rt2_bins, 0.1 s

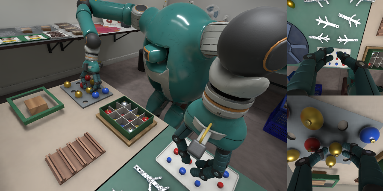R 415 -174 36, 23 14 -96, -51 86 0, 35, tips 0 -27 146, 12 26 146, -12 25 146. L 403 441 208, 0 0 -100, 21 -98 0, 7, tips 0 13 146, 12 -12 147, -12 -12 146. Base. Camera 601 502 478, -52 -63 -58, -81 58 10

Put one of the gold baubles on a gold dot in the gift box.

0 128 128 128 128 128 128 174 128 128 128 128 128 128 128 127 129 128 128 128 128 128 128 241 128 128 128 128 128 128 128 128 128 128 128 128
